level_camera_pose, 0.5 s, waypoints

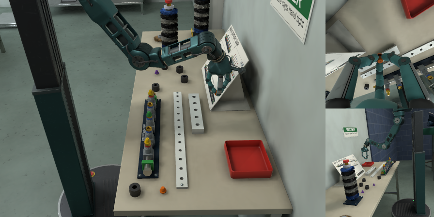R 207 715 1120, 0 100 0, -89 0 -46, 11, tips 0 -12 152, 12 7 152, -12 7 152. Base. Camera 895, -2 58 81, 100 3 0
R552679530500600500411500454011t500500500i500500500m500500500 B500500500

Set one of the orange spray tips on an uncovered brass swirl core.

R552679529500600500411500454000t500508496i484495491m517493491 B500500512
